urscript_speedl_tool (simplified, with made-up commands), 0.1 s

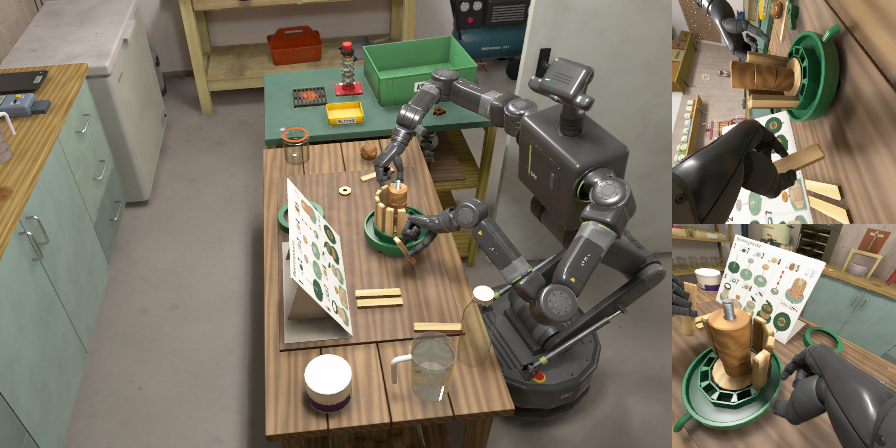R 133 1159 1500, 15 91 -39, -93 -1 -37, 16, tips 15 25 125, 16 70 126, 6 43 74, -10 40 66, -21 39 60. L 157 1162 1217, -59 74 -32, 48 0 -88, 9, tips 15 -30 124, 15 -64 125, 6 -45 62, -10 -42 56, -22 -42 51. Base. Camera 1286, -2 66 75, 100 4 0

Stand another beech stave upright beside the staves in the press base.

right: speedl(in_tool([0.000, 0.000, 0.000, 0.00, 0.00, 0.00]), a=5)
right: rq_move(212)
right: set_thumb([0.000, 0.000, 0.000])
right: set_index([0.000, 0.000, 0.000])
right: set_middle([0.000, 0.000, 0.000])
right: set_ring([0.000, 0.000, 0.000])
right: set_little([0.000, 0.000, 0.000])
left: speedl(in_tool([0.016, -0.036, -0.035, 0.47, -0.25, 0.49]), a=5)
left: rq_move(255)
left: set_thumb([0.000, 0.000, 0.000])
left: set_index([0.000, 0.000, 0.000])
left: set_middle([0.000, 0.000, 0.000])
left: set_ring([0.000, 0.000, 0.000])
left: set_little([0.000, 0.000, 0.000])
set_base([0.000, 0.000, 0.00])
